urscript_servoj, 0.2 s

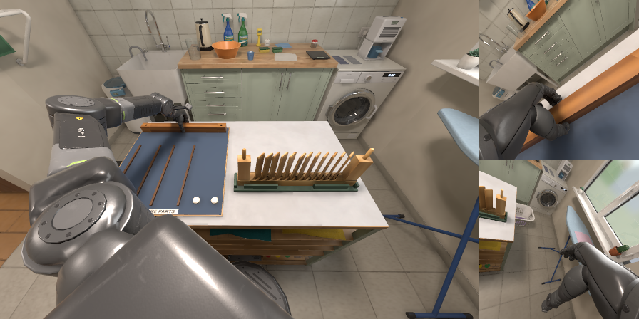R joints 3 81 46 119 89 -103 23, 316 -438 1194, 0 0 -100, 100 0 0, 96, tips 15 -12 123, 21 106 124, 4 106 125, -13 107 122, -28 104 102. L joints 89 78 -114 61 86 -32 26, 452 701 882, 0 0 -100, -82 -57 0, 35, tips 15 -21 125, 24 -71 126, 6 -70 126, -10 -40 66, -21 -39 59. Torso joints 322. Base. Head 36 48. Camera 64 47 1411, 53 39 -75, 59 -81 -1
servoj([0.0602, 1.4082, 0.8086, 2.0754, 1.5478, -1.8057, 0.3958]) # right
rq_move(0) # right
set_thumb([0.015, -0.012, 0.123]) # right
set_index([0.021, 0.106, 0.124]) # right
set_middle([0.004, 0.106, 0.125]) # right
set_ring([-0.013, 0.107, 0.122]) # right
set_little([-0.028, 0.104, 0.102]) # right
servoj([1.5576, 1.3658, -1.9978, 1.0647, 1.5079, -0.5548, 0.4613]) # left
rq_move(162) # left
set_thumb([0.015, -0.021, 0.125]) # left
set_index([0.024, -0.071, 0.126]) # left
set_middle([0.006, -0.070, 0.126]) # left
set_ring([-0.010, -0.040, 0.066]) # left
set_little([-0.021, -0.039, 0.059]) # left
set_torso([0.322])
set_base([0.000, 0.000, 0.0000])
set_head([0.6267, 0.8365])

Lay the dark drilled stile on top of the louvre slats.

rq_move(208) # left
set_thumb([0.017, -0.045, 0.118]) # left
set_index([0.022, -0.059, 0.123]) # left
set_middle([0.006, -0.060, 0.122]) # left
set_ring([-0.010, -0.040, 0.063]) # left
set_little([-0.020, -0.039, 0.056]) # left
set_base([0.000, 0.000, 0.0001])
set_head([0.6291, 0.8365])
